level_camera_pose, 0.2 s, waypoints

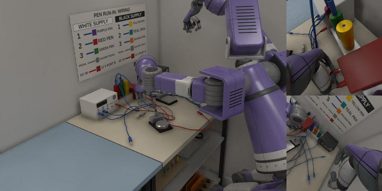R 280 298 1573, 34 94 -5, -74 30 60, 13, tips 17 27 106, 18 67 107, 6 43 74, -10 40 66. L -33 640 1447, 16 93 34, 49 -38 79, 0, tips 17 -37 105, 19 -56 108, 6 -45 62, -10 -43 56. Base. Camera 1456, -2 40 92, 100 5 0
R570574643534594495426530560013t500500500i500500500m500500500r500500500 L492660612516593534549462579000t500500500i500500500m500500500r500500500 B500500500

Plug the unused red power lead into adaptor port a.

L491660613515593534549463579000t503479487i504520486
